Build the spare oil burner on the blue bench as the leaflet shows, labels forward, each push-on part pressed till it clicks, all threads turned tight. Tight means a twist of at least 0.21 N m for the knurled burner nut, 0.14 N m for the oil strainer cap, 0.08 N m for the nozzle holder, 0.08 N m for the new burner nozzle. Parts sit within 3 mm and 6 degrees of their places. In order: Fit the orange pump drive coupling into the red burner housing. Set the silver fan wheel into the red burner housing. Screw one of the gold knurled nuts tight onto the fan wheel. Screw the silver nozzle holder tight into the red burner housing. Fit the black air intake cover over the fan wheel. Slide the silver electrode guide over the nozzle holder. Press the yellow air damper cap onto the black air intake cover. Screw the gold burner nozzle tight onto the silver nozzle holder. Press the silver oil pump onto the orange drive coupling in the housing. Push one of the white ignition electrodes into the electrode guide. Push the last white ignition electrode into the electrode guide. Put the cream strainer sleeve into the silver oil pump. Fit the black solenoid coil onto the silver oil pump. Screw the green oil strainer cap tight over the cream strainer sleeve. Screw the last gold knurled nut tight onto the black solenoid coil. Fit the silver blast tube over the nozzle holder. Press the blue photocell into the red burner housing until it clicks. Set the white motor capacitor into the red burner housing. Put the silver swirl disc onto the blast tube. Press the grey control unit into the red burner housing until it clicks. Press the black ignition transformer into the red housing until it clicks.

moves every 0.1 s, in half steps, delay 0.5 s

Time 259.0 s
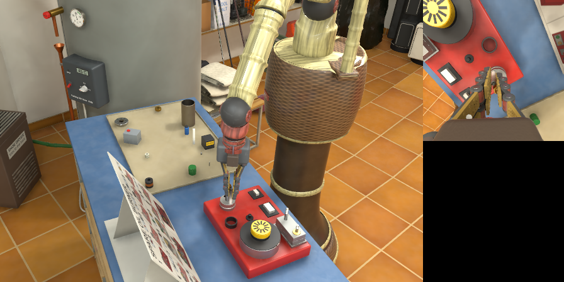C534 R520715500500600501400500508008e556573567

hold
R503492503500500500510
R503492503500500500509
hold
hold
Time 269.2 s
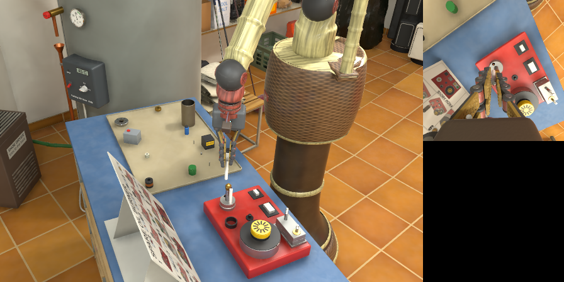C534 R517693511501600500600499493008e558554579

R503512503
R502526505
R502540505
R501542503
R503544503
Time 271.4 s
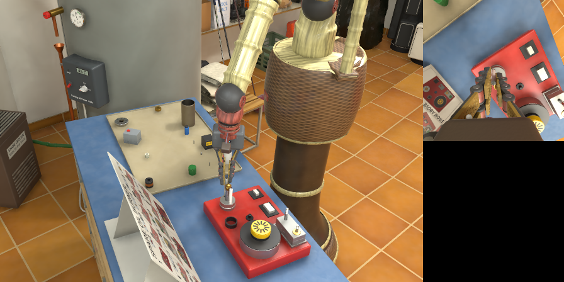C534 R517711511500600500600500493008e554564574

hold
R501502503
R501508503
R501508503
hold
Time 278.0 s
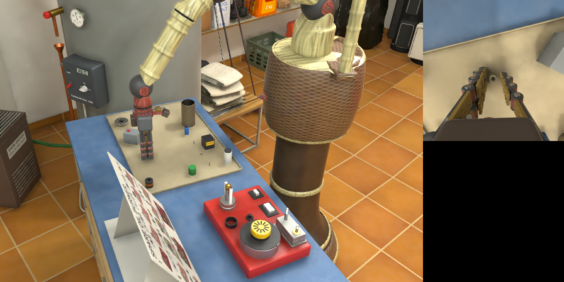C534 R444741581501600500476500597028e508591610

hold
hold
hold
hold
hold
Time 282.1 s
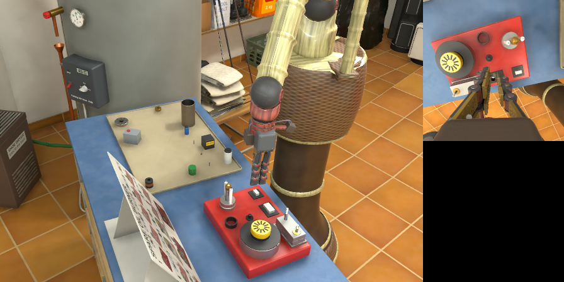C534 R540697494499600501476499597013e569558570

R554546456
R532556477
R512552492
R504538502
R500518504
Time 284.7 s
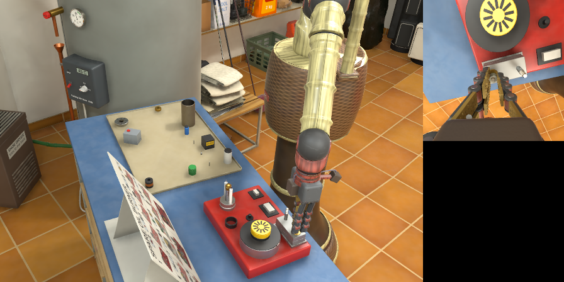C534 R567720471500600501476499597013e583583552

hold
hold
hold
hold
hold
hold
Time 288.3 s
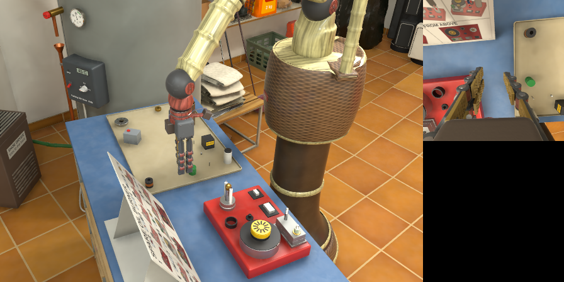C534 R480706522501600500461500592040e536570582

R460562528
R481554514499498502500
R496538505
R504518502
Re491520490
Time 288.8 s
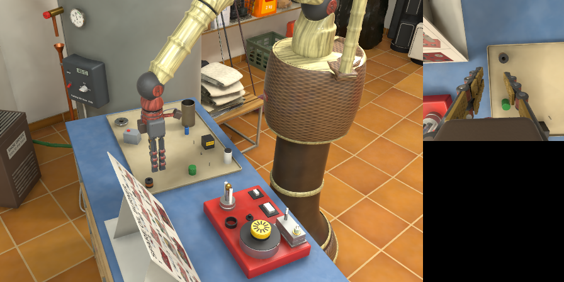C534 R457717536500600500458500591040e523582588

hold
hold
R501512503
R501524503
R503534503
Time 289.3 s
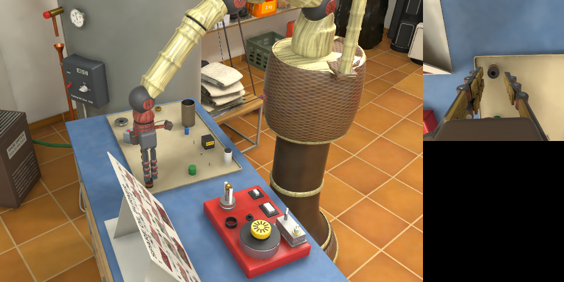C534 R451729539500600500456500590040e518593589

R501530503
R503524503
R503516503
R502506501
hold
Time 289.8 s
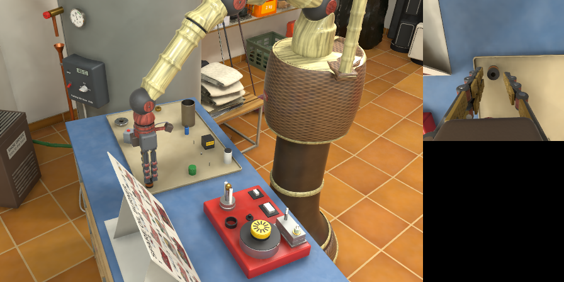C534 R451732539500600500456500590040e517595589

hold
R503494503500500500476
hold
hold
hold
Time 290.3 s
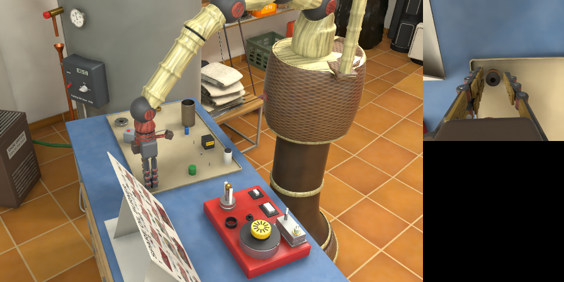C534 R451739539500600500456500590040e516600588

hold
hold
hold
hold
hold
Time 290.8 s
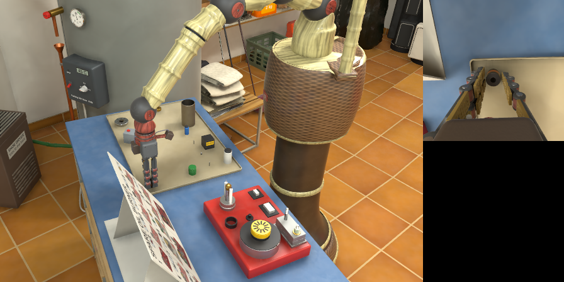C534 R451738539500600500456500590030e516600588

hold
hold
hold
R504474502
R509450499
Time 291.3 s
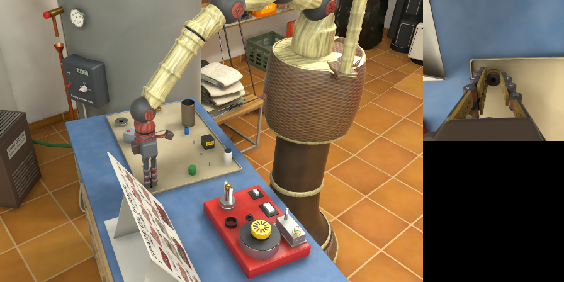C534 R451738539500600500456500590025e516600588

R527424488
R553420477
R574422464
R585430458
R591438454
R594444453
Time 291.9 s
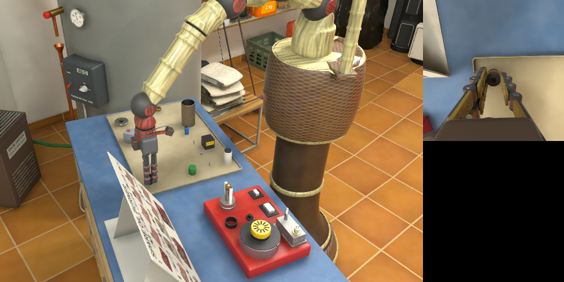C534 R452733539500600500456500590025e517596588

R596446454
R596448454
R598450453
R599452451
R600454449
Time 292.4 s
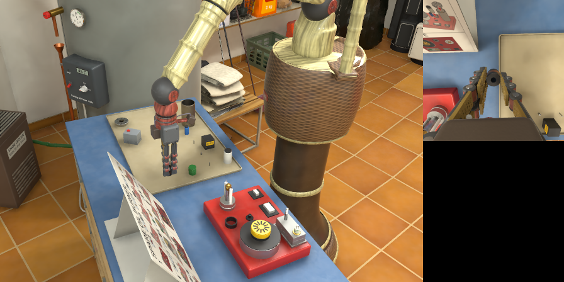C534 R472716529499600500456500590025e529578585

R599456451
R599458451
R601462452
R602466450
R602468450
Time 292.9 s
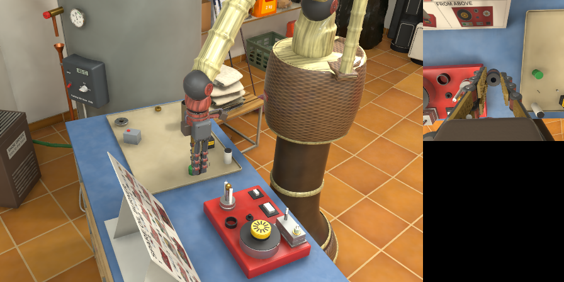C534 R496704516499600500456500590025e544565580

R603472448
R604476449
R604486449
R604494449
R602510450
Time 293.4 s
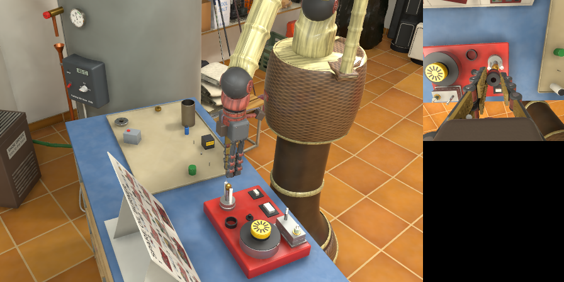C534 R522695503499600500456500590025e559557575

R594526453
R571548467
R545560482
R519556495
R506542502
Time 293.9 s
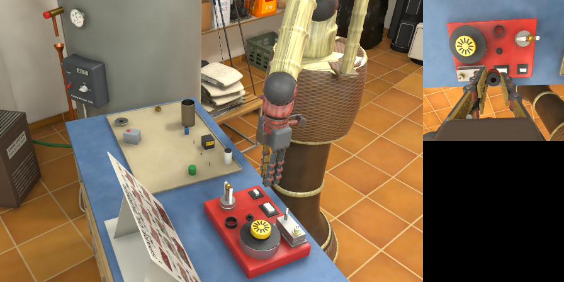C534 R548692489499600500456499590025e573556569

R498520504
R500504504
hold
hold
R503504503
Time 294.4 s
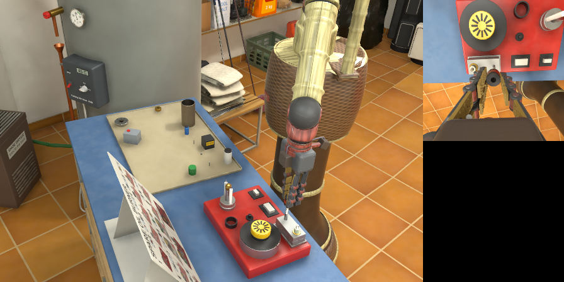C534 R561705483500600501456499590025e580565561

R501514503
R501520503
R501516503
R503508503
R502500505
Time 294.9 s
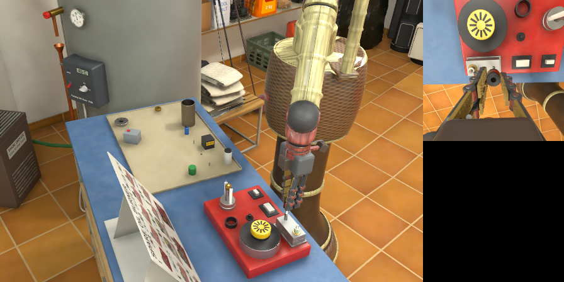C534 R561707483500600500456500590025e580567561

hold
hold
R501504503
R501512503
R501516503
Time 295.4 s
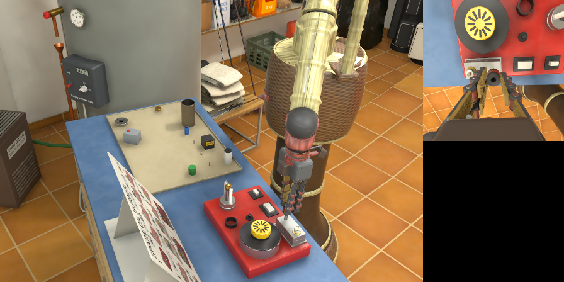C534 R561711483500600500456500590025e580570559

R503514503
hold
hold
R501496503
R501496503
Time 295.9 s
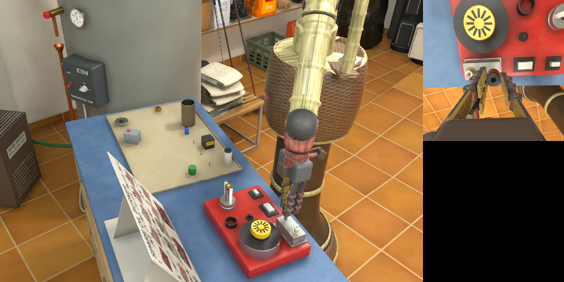C534 R561713483500600500456500590025e580571559

R501498503
R501504503
R501514503
R503518503
R503516503
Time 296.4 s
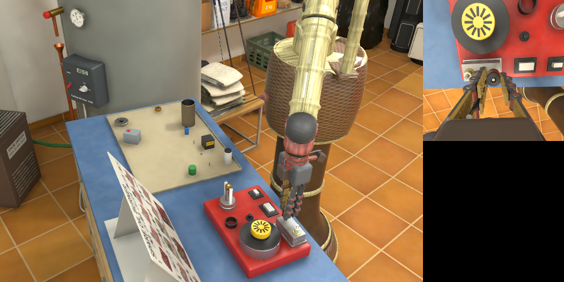C534 R561715483500600500456500590025e579573558

R503508503
R501500503
hold
hold
R501500503500500500510
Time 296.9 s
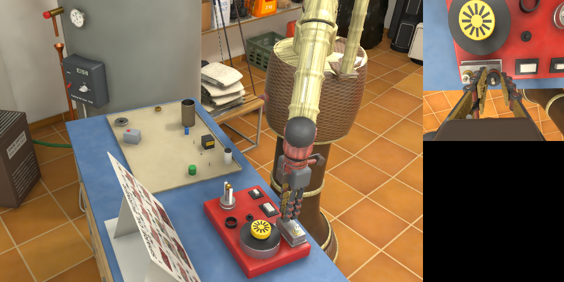C534 R561719483500600500456500590025e579575557

hold
hold
hold
hold
hold
hold
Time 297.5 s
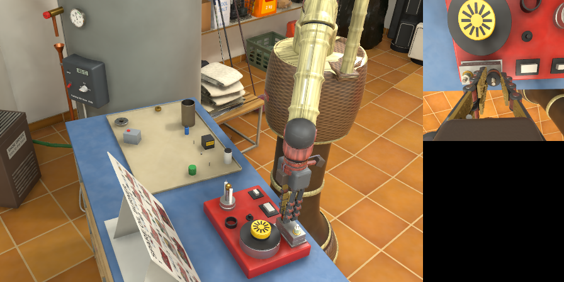C534 R561719483500600500456500590025e579576557

hold
R503496503
hold
hold
R501476503
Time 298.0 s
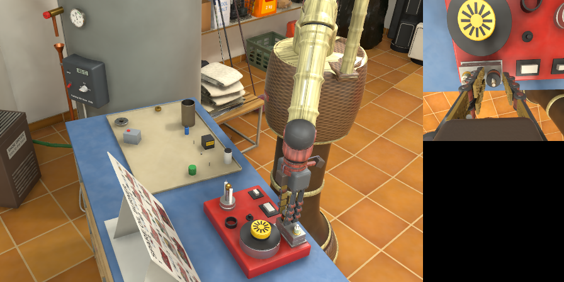C534 R561720483500600500456500590035e579576557

R501456503
R499438502
R496440509500496500500
R481446524500488500500
R465458542500480500500
R453470554500470500500
R446482560500464500505
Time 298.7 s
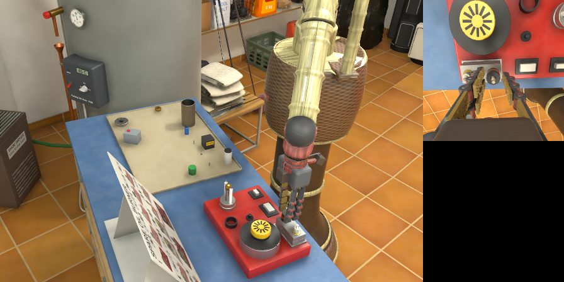C534 R561716483500600500456500590035e579573558

R446492560502460501500
R446498560502460501500
R448502560502460501500
R448504560500460500500
R448506560499460502500
